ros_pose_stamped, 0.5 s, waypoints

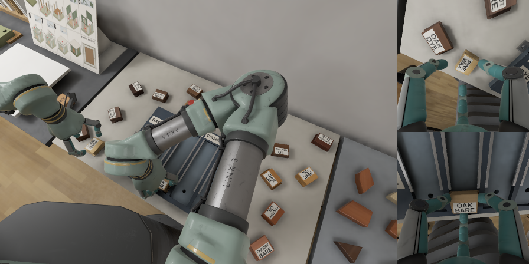R 308 -108 40, 4 -9 -100, -85 -53 2, 45, tips 0 -32 147, 31 20 147, -18 13 145. L 426 153 59, 0 0 -100, 58 -82 0, 67, tips 0 42 147, 36 -21 147, -36 -21 147. Base. Camera 164 -249 655, 46 5 -88, 7 -100 -2
right_pose: {position: {x: 0.3078, y: -0.1083, z: 0.0399}, orientation: {x: 0.874, y: -0.485, z: 0.037, w: 0.030}}
right_gripper: {position: 0.0446}
right_thumb: {thumb_x: 0.0000, thumb_y: -0.0318, thumb_z: 0.1466}
right_index: {index_x: 0.0306, index_y: 0.0203, index_z: 0.1466}
right_middle: {middle_x: -0.0181, middle_y: 0.0131, middle_z: 0.1446}
left_pose: {position: {x: 0.4259, y: 0.1528, z: 0.0593}, orientation: {x: 0.953, y: 0.304, z: -0.001, w: 0.001}}
left_gripper: {position: 0.0669}
left_thumb: {thumb_x: 0.0000, thumb_y: 0.0418, thumb_z: 0.1467}
left_index: {index_x: 0.0357, index_y: -0.0207, index_z: 0.1467}
left_middle: {middle_x: -0.0357, middle_y: -0.0207, middle_z: 0.1467}
base: {forward: 0.0000, left: 0.0000, turn_left: 0.000}

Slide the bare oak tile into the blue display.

right_pose: {position: {x: 0.3088, y: -0.1075, z: 0.0392}, orientation: {x: 0.875, y: -0.483, z: 0.036, w: 0.011}}
right_gripper: {position: 0.0308}
right_thumb: {thumb_x: 0.0000, thumb_y: -0.0307, thumb_z: 0.1461}
right_index: {index_x: 0.0290, index_y: 0.0186, index_z: 0.1461}
right_middle: {middle_x: -0.0182, middle_y: 0.0132, middle_z: 0.1448}
left_pose: {position: {x: 0.4260, y: 0.1528, z: 0.0592}, orientation: {x: 0.953, y: 0.304, z: -0.001, w: 0.001}}
left_gripper: {position: 0.0675}
left_thumb: {thumb_x: 0.0000, thumb_y: 0.0420, thumb_z: 0.1467}
left_index: {index_x: 0.0360, index_y: -0.0209, index_z: 0.1468}
left_middle: {middle_x: -0.0360, middle_y: -0.0209, middle_z: 0.1468}
